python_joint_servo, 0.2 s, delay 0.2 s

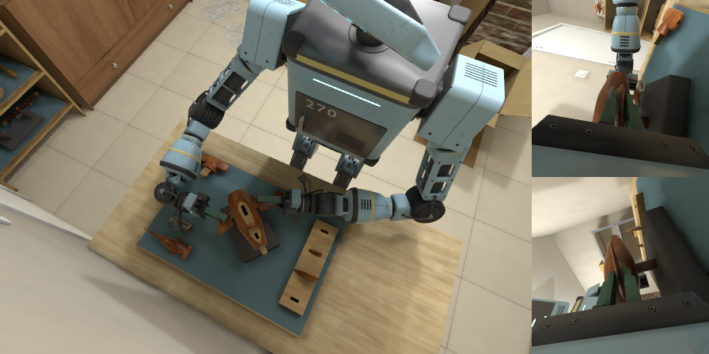R joints 37 31 -28 64 -48 87 -7, 450 -182 129, -8 100 4, -6 3 -100, 15. L joints 26 22 -65 104 -145 -3 -104, 343 -109 128, 43 -90 5, 6 -3 -100, 14. Torso joints 506. Base. Camera 625 59 1030, -37 -20 -91, -48 88 0
right.servo_j([0.646, 0.547, -0.497, 1.120, -0.839, 1.516, -0.127])
right.gripper.move(0.015)
left.servo_j([0.449, 0.383, -1.133, 1.810, -2.530, -0.050, -1.819])
left.gripper.move(0.014)
torso.move(0.506)
base.move(0.000, 0.000, 0.000)

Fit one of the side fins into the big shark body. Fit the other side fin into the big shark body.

right.servo_j([0.618, 0.549, -0.501, 1.174, -0.838, 1.497, -0.114])
right.gripper.move(0.000)
left.servo_j([0.495, 0.347, -1.146, 1.756, -2.518, -0.052, -1.806])
left.gripper.move(0.000)
